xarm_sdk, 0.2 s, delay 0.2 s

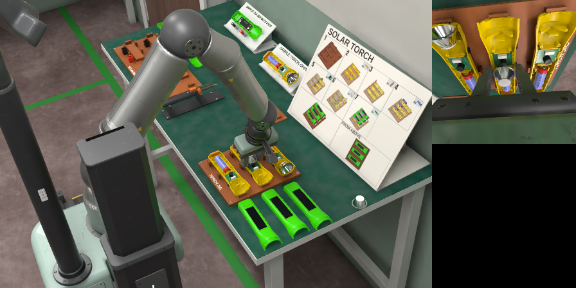R 96 -402 51, 32 1 -95, -2 100 0, 39. Camera -1019 140 1206, 70 -28 -66, -44 -90 -9
arm.set_servo_cartesian([95.9, -402.0, 50.7, 180.0, 18.9, -178.9])
arm.set_gripper_position(302)

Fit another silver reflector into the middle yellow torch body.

arm.set_servo_cartesian([94.2, -402.1, 58.1, 180.2, 17.8, -178.8])
arm.set_gripper_position(285)
